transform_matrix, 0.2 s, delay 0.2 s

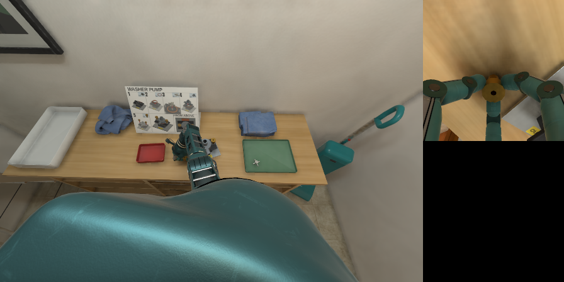R 371 330 30, 0 0 -100, 81 -59 0, 22, tips 0 -20 151, 17 10 151, -16 9 151. Base. Camera 90 27 885, 46 21 -87, 41 -91 0
matrix: 0.593 0.805 0.005 0.371 0.805 -0.593 0.001 0.330 0.004 0.003 -1.000 0.030; gripper: 0.022; thumb: 0.000 -0.020 0.151; index: 0.017 0.010 0.151; middle: -0.016 0.009 0.151
base: 0.000 0.000 0.000

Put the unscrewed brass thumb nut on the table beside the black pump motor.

matrix: 0.592 0.806 0.005 0.370 0.806 -0.592 0.000 0.329 0.003 0.004 -1.000 0.028; gripper: 0.027; thumb: 0.000 -0.023 0.151; index: 0.019 0.011 0.151; middle: -0.019 0.011 0.151
